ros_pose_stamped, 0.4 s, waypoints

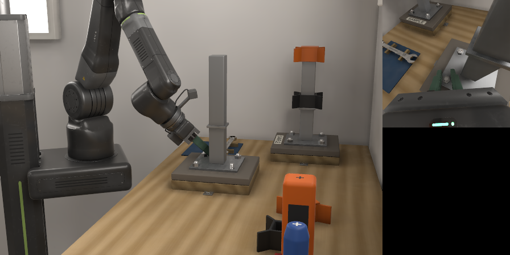R 363 -272 68, 72 1 -70, 1 -100 0, 21. Camera -21 -1540 438, 25 94 -23, 97 -26 -1
pose: {position: {x: 0.3629, y: -0.2722, z: 0.0677}, orientation: {x: -0.921, y: -0.004, z: -0.390, w: 0.003}}
gripper: {position: 0.0208}

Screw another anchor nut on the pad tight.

pose: {position: {x: 0.3553, y: -0.2701, z: 0.0663}, orientation: {x: -0.921, y: -0.003, z: -0.391, w: 0.002}}
